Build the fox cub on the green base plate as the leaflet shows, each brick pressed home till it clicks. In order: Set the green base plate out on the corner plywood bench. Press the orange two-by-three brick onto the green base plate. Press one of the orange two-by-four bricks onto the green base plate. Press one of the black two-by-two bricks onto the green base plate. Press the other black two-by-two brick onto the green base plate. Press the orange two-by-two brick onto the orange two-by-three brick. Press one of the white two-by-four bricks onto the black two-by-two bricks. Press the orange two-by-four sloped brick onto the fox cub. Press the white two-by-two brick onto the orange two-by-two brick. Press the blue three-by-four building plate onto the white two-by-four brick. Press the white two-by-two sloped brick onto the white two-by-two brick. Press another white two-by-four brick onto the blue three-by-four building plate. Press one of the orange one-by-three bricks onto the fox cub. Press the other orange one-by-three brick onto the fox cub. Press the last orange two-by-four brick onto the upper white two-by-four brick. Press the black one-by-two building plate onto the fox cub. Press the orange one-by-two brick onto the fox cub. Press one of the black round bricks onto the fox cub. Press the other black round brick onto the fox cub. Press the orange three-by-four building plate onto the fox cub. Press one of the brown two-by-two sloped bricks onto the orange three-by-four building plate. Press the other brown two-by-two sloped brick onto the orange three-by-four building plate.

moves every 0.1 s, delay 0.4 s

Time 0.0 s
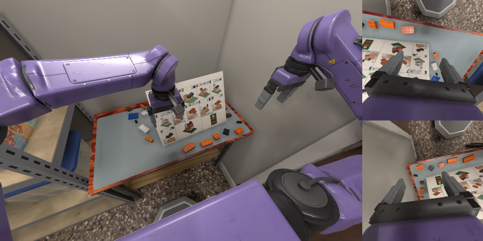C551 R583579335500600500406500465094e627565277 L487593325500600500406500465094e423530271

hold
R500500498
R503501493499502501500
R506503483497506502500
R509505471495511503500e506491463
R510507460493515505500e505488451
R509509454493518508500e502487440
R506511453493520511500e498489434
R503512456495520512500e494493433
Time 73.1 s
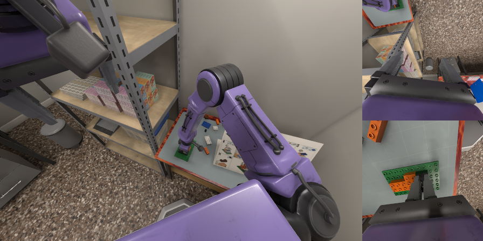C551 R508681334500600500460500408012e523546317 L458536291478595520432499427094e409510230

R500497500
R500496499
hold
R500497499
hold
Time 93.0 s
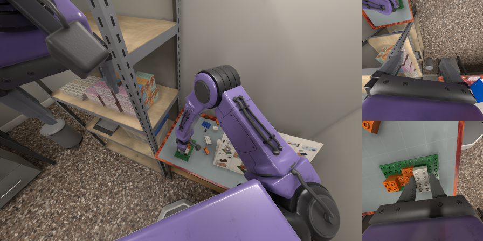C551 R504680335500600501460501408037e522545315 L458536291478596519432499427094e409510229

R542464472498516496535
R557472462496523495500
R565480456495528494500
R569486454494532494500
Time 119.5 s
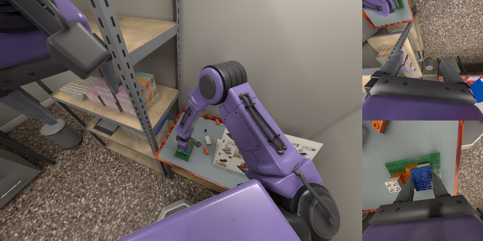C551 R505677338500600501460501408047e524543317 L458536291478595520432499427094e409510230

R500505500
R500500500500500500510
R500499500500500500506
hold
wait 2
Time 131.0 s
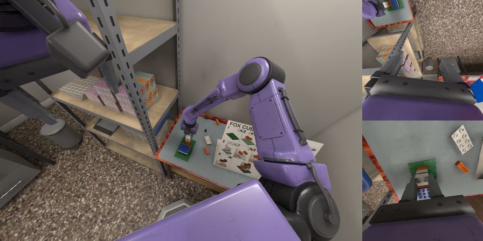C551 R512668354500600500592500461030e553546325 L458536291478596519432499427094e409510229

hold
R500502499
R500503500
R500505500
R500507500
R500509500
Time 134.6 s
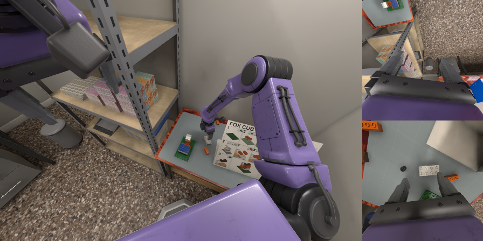C551 R546676358513599503522500402072e552545325 L458536291478596519432499427094e409510229

hold
hold
R499506500
R499511499
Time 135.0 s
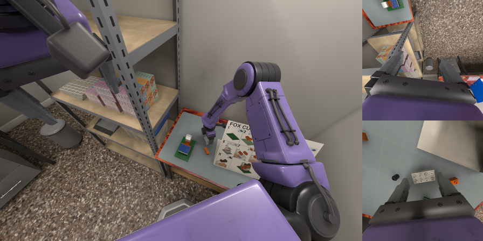C551 R547679357513599503519500402072e551547326 L458536291478596519432499427094e409510229

R500516499
R500518499
R500515500
R500510500
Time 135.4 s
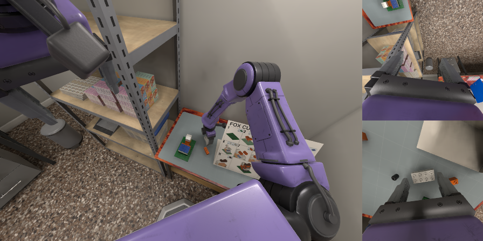C551 R546681357513599503519500402072e551548326 L458536291478596519432499427094e409510229

R500505500
hold
hold
R500500500500500500460
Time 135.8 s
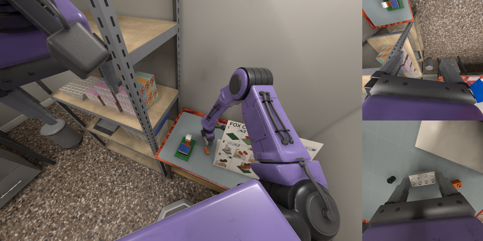C551 R546686357513599502519500402072e549553327 L458536291478596519432499427094e409510229

R500500500500500500460
R500500500500500500460
R500500500500500500490
R500500500500500500490
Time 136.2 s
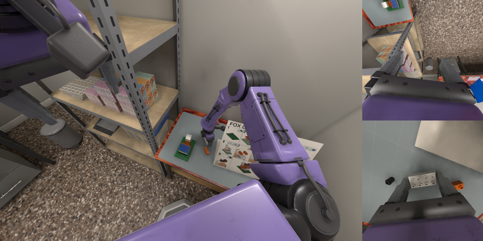C551 R546686357513599503519500402070e549553327 L458536291478596519432499427094e409510229

R500500500500500500490
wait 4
R498485501500501500500
R494469505500503500500
R483455514500506500500
R471451523500509500500
R459454531500512500500
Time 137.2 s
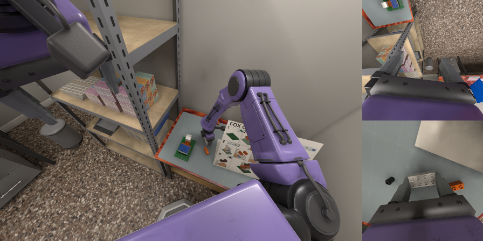C551 R546684357513599503519500402062e549553327 L458536291478596519432499427094e409510229

R449460536500513500500
R441467536499515500500
R436473530499516500500
R434479511500517500500
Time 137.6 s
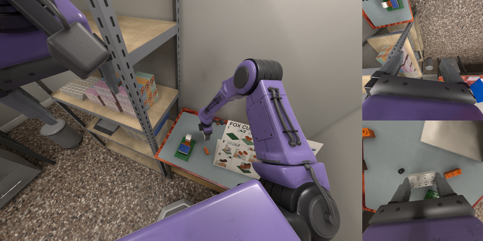C551 R536669365513599502508501400062e549544324 L458536291478596519432499427094e409510229

R436484488500517500500
R449493461501517500500
R465500441500516500500
R482509429500515500500
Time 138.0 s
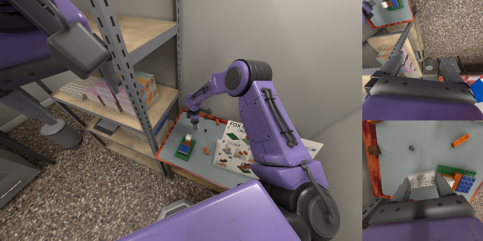C551 R515660372514599498489500401062e540546323 L458536291478596519432499427094e409510229

R493513428499514500500
R499519434499512500500
R502523445499509500500
R501526462500506500500
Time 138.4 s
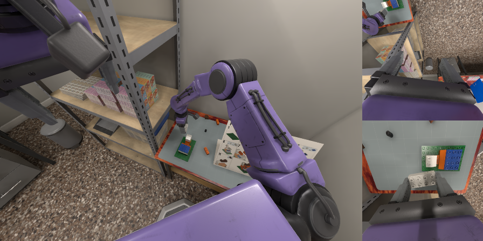C551 R504660354514599497471501404062e529540317 L458536291478596519432499427094e409510229

R501526477
R500519490500502500500
hold
hold
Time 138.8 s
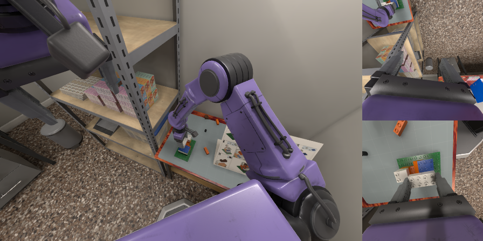C551 R504668337513599495461500408062e523538311 L458536291478596519432499427094e409510229

hold
hold
hold
R500500500
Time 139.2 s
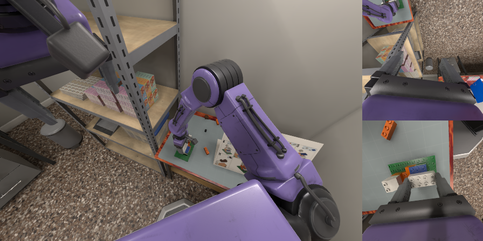C551 R504671335513599495460500408062e520541311 L458536291478596519432499427094e409510229

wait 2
R501501500
R501502500
R501503501
R500503501
R500505500
R500507500
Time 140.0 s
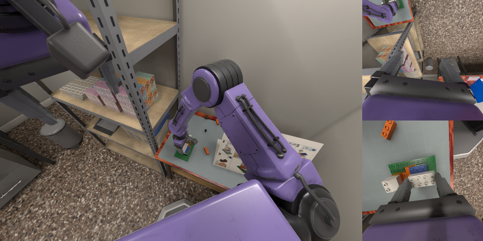C551 R504671335513599495460500408062e520541312 L458536291478596519432499427094e409510229

R500509500
R500511500
R500512500
hold
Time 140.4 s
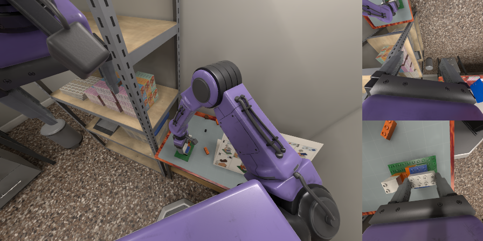C551 R504673335513599494460500408062e520542312 L458536291478596519432499427094e409510229

hold
hold
R500504500
R500500500500500500510
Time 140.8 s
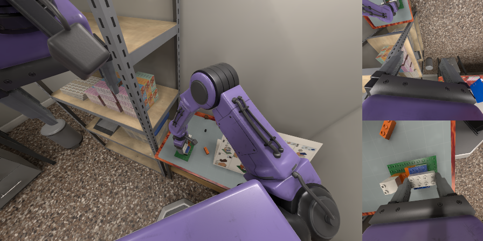C551 R504674336513599495460501408062e519543313 L458536291478595520432499427094e409510230

R500499500500500500507
hold
R500498500
hold
hold
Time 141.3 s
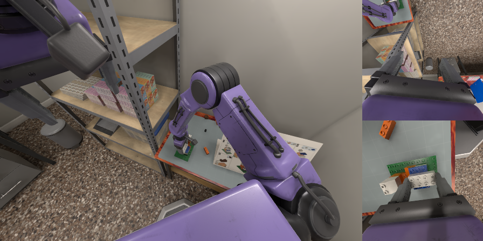C551 R504674335513599495460501408069e519543312 L458536291478596519432499427094e409510229

hold
hold
R502484503
R505469509500498500500
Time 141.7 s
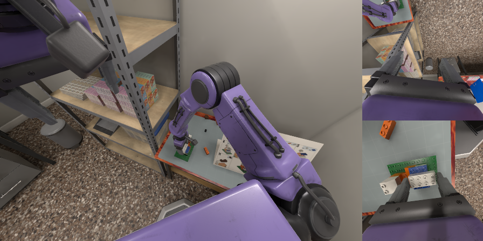C551 R504673335513599495460501408069e520542312 L458536291478596519432499427094e409510229

R515460526500496501500
R525463543500494502487
R536472559501492503500
R543481567501491503500
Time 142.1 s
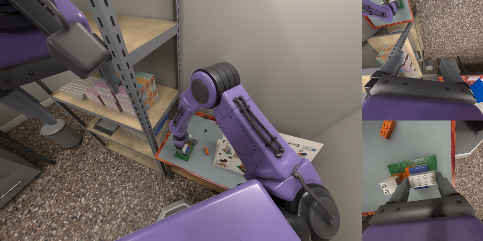C551 R504671336513599495460501408069e521539311 L458536291478596519432499427094e409510229

R548489567501489503500
R552494565501488503500
R555499561501487503500
R559503558501487503500
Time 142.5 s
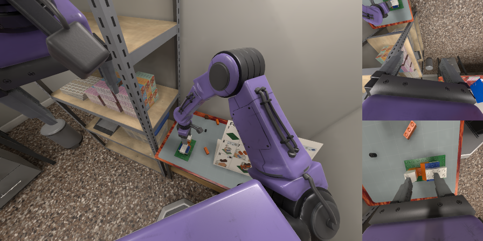C551 R512659350511599497467500406056e536535316 L458536291478596519432499427094e409510229

R562508554501488504500
R565512550501488504500
R566518545501488504500
R566524541501489503500
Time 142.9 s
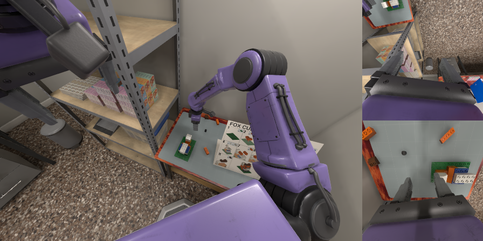C551 R532658374507600498482500402056e553542323 L458536291478596519432499427094e409510229

R561532534501490503500
R553539528501492502500
R537543518501494502500
R521542511501496501500
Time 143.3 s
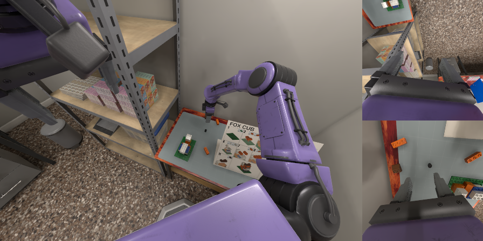C551 R551662389503600499495499400056e567555327 L458536291478596519432499427094e409510229

R508530504
hold
hold
hold
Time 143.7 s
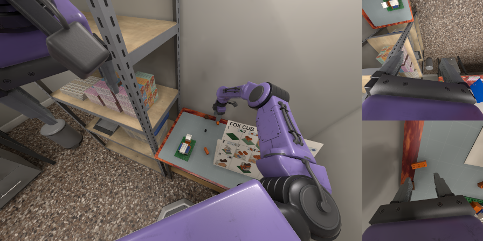C551 R568674398500600499504499400056e572573329 L458536291478596519432499427094e409510229

hold
hold
hold
R499505501
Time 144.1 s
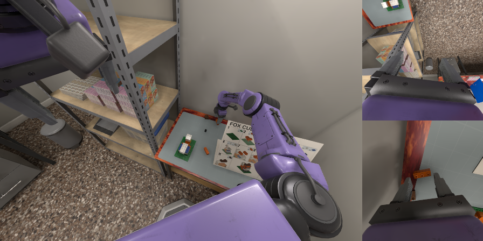C551 R569680398500600500505500400056e571577329 L458536291478596519432499427094e409510229

R499511500
R499517500
R500519500
R500516500
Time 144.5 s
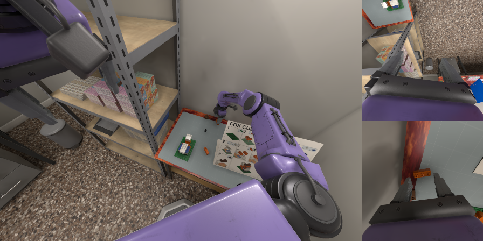C551 R569680398500600500505500400056e571577329 L458536291478596519432499427094e409510229

R500510500
R499505500
hold
R500500500
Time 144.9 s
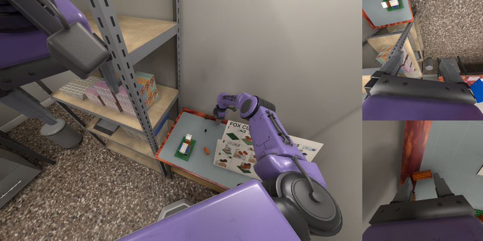C551 R569685398500600500505500400056e569584329 L458536291478596519432499427094e409510229

R500500500500500500460
R501500500500500500460
R500500500500500500460
R500500500500500500490
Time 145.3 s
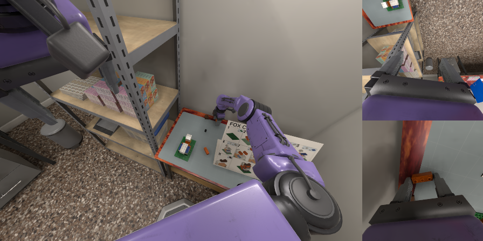C551 R569687399500600500505500400056e569585329 L458536291478596519432499427094e409510229

R500500500500500500490
R500500500500500500490
hold
hold
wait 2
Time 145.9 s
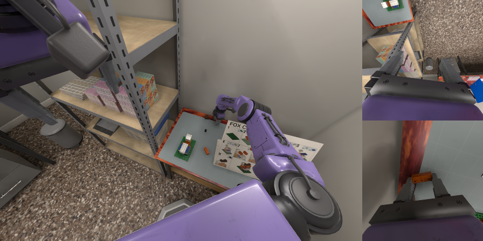C551 R569687399500600500505500400046e569586329 L458536291478596519432499427094e409510229

R498485498500501500500
R494470496500502500500
R484455489500504500500
R472451477500506500500
R460455467499508500500e501431492
R451461459499509500500
R445470455499510500500
R442476454499511500500
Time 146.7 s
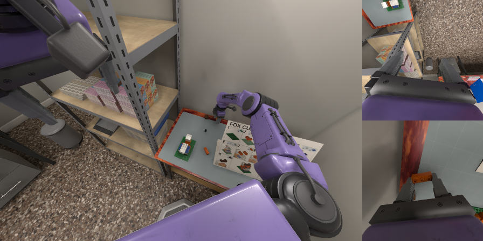C551 R566678397500600500502500400046e571569329 L458536291478596519432499427094e409510229

R441483453499511500500
R441487452499512500500
R440491451499512500500
R440494451499512500500
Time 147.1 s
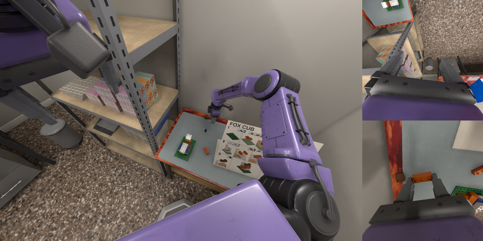C551 R550665384500600501492501400046e567549326 L458536291478596519432499427094e409510229

R439498451499511500500
R439501452500511500500
R440505452500510500500
R443509455500509500500
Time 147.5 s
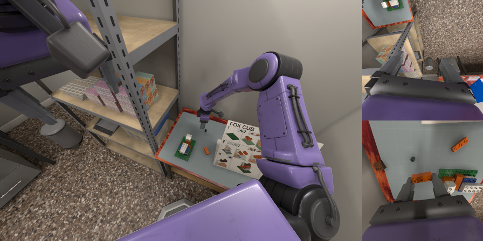C551 R528660366500600500477500403046e553538322 L458536291478596519432499427094e409510229

R450515459499507501500
R459521466499505501500
R474526478
R486527489
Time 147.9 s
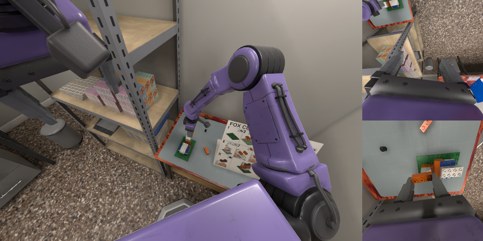C551 R510661352500600500466501406046e535535315 L458536291478596519432499427094e409510229

R496521497500501500500
hold
hold
hold
